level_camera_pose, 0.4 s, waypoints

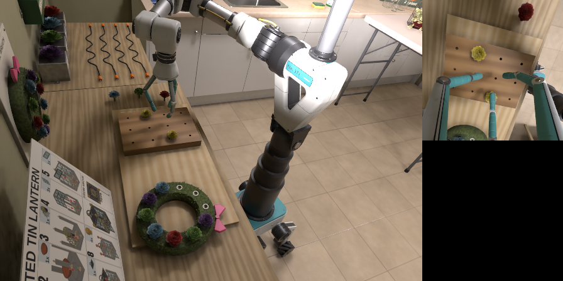R -79 662 840, 0 100 -1, 100 0 4, 56, tips 0 -34 199, 30 17 199, -30 17 199. Camera 772, 10 68 72, 99 -14 0
R480665460500600499600500504056t500500500i500500500m500500500

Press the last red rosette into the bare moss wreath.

R476670504501600500600499501055
